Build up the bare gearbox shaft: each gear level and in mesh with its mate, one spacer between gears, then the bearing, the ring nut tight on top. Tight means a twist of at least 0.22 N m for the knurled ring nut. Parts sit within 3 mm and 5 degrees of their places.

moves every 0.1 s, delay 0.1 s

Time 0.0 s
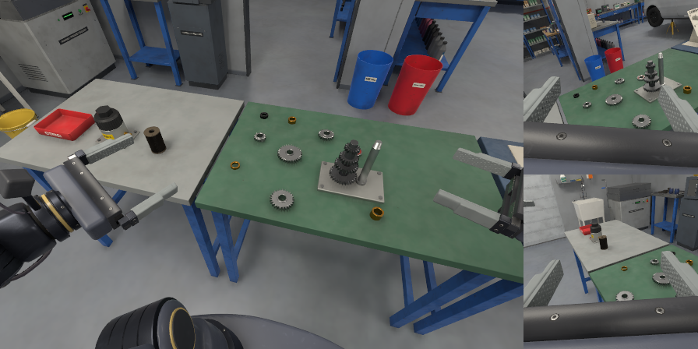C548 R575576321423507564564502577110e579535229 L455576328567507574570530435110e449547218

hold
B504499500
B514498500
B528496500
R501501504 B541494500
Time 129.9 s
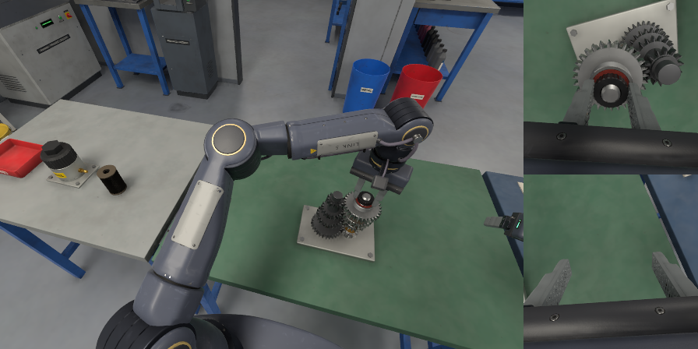C548 R636623320531579553587500450090e569532246 L564629346500600500418500557036e487581339

hold
hold
hold
hold
L499499499500505500500
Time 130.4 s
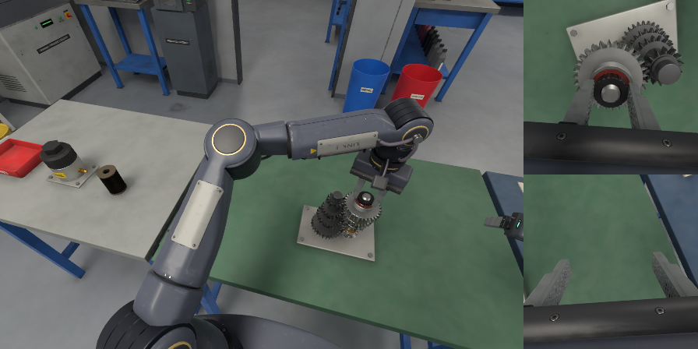C548 R636623320531579553587500450090e569532246 L564629345500600500417500556036e487581339

L499499499500511500524
L499499499500510500500
hold
hold
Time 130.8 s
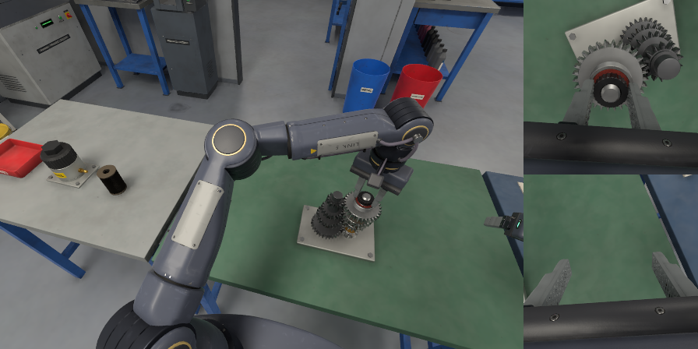C548 R636623320531579553587500450090e569532246 L564629345500600500423500564039e487581339

hold
hold
L498497500
L498486500
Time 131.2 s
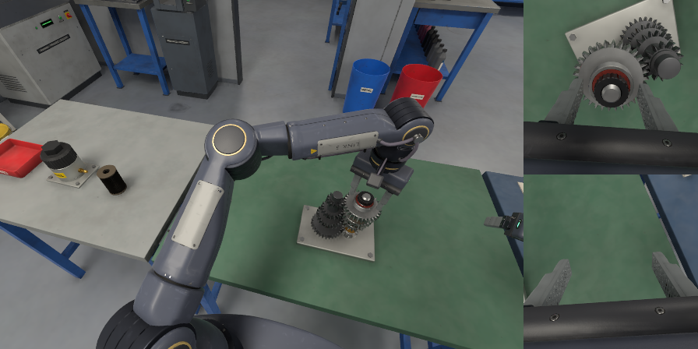C548 R636623320531579553587500450090e569532246 L564628346500600500424500565060e487581339

L496474499
L486464497
L473462495
L459470494
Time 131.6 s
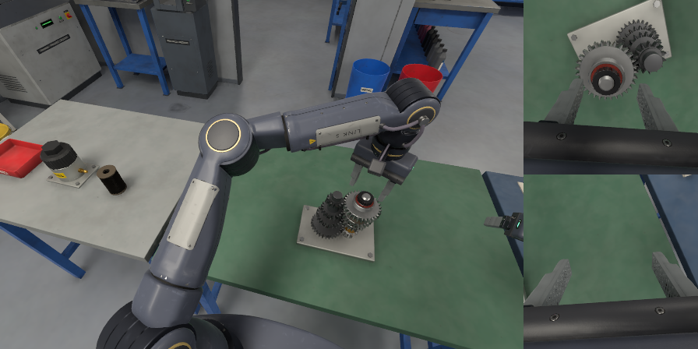C548 R636623320531579553587500450090e569532246 L560617345500600500424500565060e485577337

L453481493e453477499
L454487493500500500500e453478496
L461490493
L469493495
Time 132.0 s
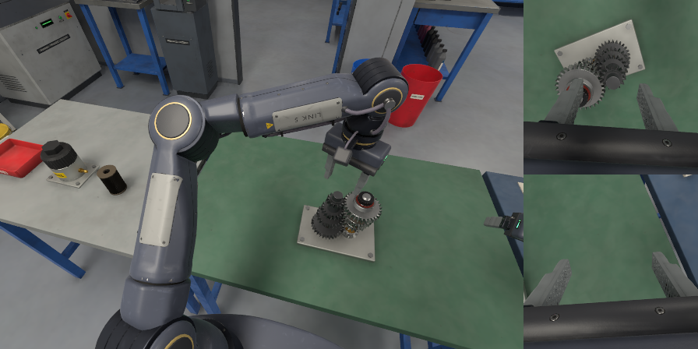C548 R636623320531579553587500450090e569532246 L541609342500600501424500565060e464566337

L479495496
L488497498
hold
L499499499
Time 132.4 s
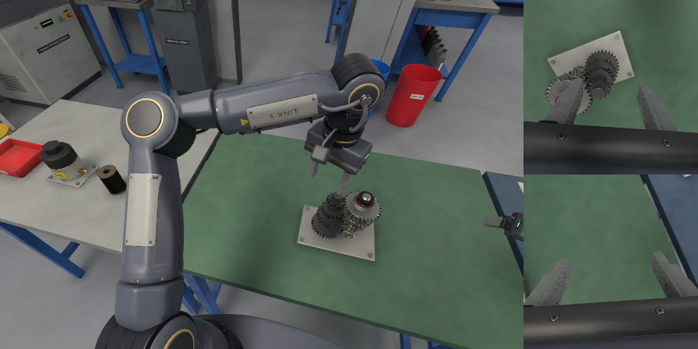C548 R636623320531579553587500450090e569532246 L535608341500600500424500565060e459565336

hold
hold
hold
hold
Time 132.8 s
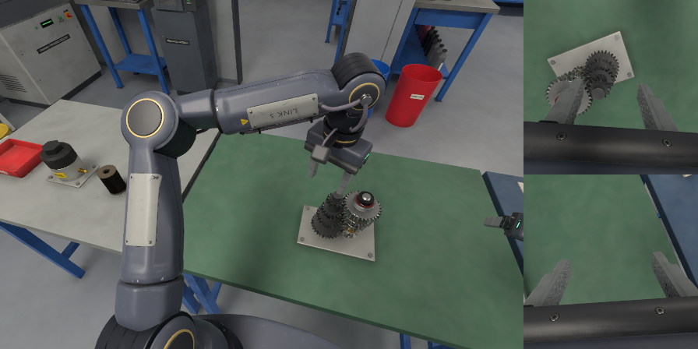C548 R636623320531579553587500450090e569532246 L535607341500600500424500565060e459565336

hold
hold
hold
hold
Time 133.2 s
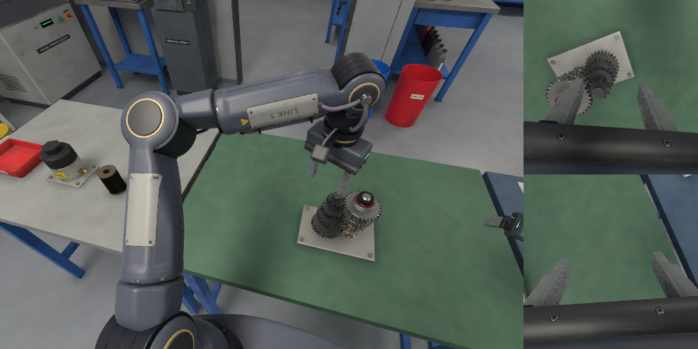C548 R636623320531579553587500450090e569532246 L535607341500600500424500565060e459565336

hold
hold
hold
hold
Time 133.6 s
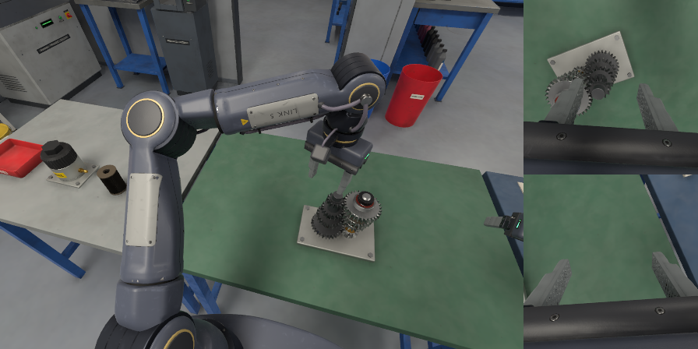C548 R636623320531579553587500450090e569532246 L535607341500600500424500565060e459565336

done
